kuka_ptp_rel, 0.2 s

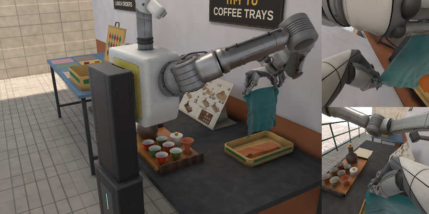R joints 106 57 -126 95 -8 54 110, 531 -107 339, -46 6 -89, 12 99 0, 0, tips 18 45 135, 26 52 135, 6 51 136, -11 51 132. L joints 73 16 -38 59 -107 69 119, 722 -130 339, 41 -5 -91, 13 99 0, 0, tips 17 -44 136, 25 -54 136, 7 -52 136, -11 -51 131. Torso joints 818. Base. Camera -575 -1086 828, 50 79 -36, 83 -55 -4

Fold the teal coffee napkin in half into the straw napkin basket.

R: PTP_REL {A1 0.28, A2 0.07, A3 -0.26, A4 0.11, A5 0.20, A6 0.06, A7 -0.13}
L: PTP_REL {A1 0.15, A2 0.00, A3 0.04, A4 -0.11, A5 0.07, A6 0.08, A7 -0.02}
SET_torso({t1 -17.1})
